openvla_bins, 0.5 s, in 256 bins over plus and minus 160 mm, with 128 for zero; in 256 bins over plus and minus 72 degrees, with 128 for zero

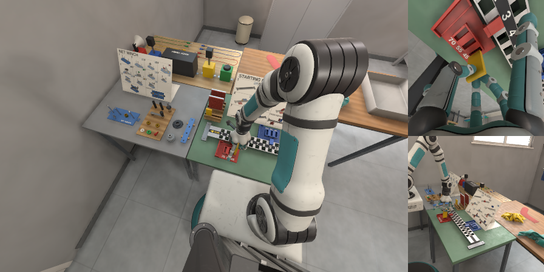R 196 57 876, 6 56 82, 95 23 -22, 9, tips 0 -13 146, 100 -33 140, 7 10 145, -7 10 145, -100 -32 140. Base. Camera 925, 0 -46 -89

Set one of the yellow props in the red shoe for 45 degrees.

128 129 133 129 127 129 0 128 128 128 128 128 128 129 128 129 127 128 128 128 128 128 128 128 128
